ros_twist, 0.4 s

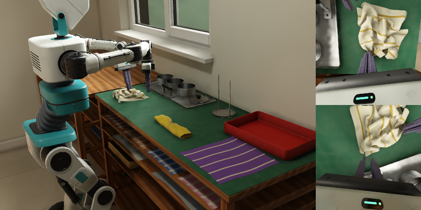R 549 56 46, 1 0 -100, 55 83 0, 20. L 505 227 22, 2 -20 -98, -99 -11 0, 2. Base. Camera -401 -1705 702, 46 81 -35, 86 -51 -5

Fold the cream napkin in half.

right_twist: {linear: {x: -0.001, y: 0.011, z: 0.000}, angular: {x: 0.00, y: 0.00, z: 0.48}}
right_gripper: {position: 0.024}
left_twist: {linear: {x: 0.000, y: 0.000, z: 0.000}, angular: {x: 0.00, y: 0.00, z: 0.00}}
left_gripper: {position: 0.000}
cmd_vel: {linear: {x: 0.000, y: 0.000}, angular: {z: 0.000}}
